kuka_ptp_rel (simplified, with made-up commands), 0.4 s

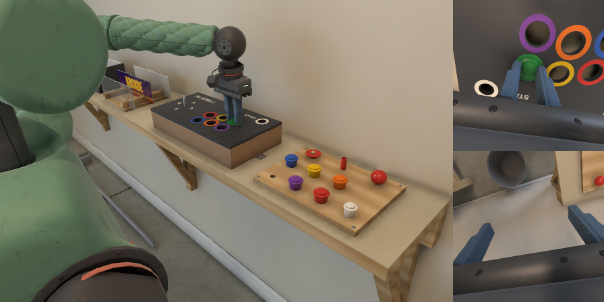R joints 138 57 -111 106 -60 102 -132, 657 -339 320, 0 0 -100, 0 100 0, 110. L joints 129 63 -120 124 106 -85 60, 611 319 86, 0 0 -100, -8 100 0, 23. Torso joints 482. Camera 60 -426 491, 50 72 -49, 80 -60 -7

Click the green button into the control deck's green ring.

R: PTP_REL {A1 0.03, A2 0.05, A3 0.01, A4 0.09, A5 -0.01, A6 -0.01, A7 0.04}
L: PTP_REL {A1 -0.04, A2 -0.12, A3 -0.01, A4 -0.09, A5 0.09, A6 -0.08, A7 0.03}
L: GRIP(38.1)
